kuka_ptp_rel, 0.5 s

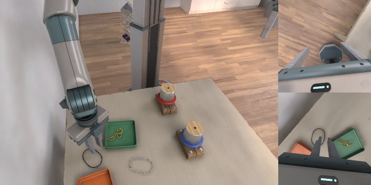R joints 12 82 -52 65 -80 51 -30, 338 -799 37, 0 0 -100, -11 99 0, 24. L joints 84 26 -90 105 -96 89 -101, 566 68 275, 0 0 -100, 0 -100 0, 128. Torso joints 874. Base. Camera 695 -947 665, -49 52 -70, 72 69 1

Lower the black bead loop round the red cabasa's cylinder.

R: PTP_REL {A1 -0.09, A2 -1.54, A3 0.09, A4 -2.12, A5 0.44, A6 -0.27, A7 -1.70}
R: GRIP(21.3)
L: PTP_REL {A1 0.01, A2 -0.05, A3 0.00, A4 -0.05, A5 0.01, A6 0.02, A7 0.00}
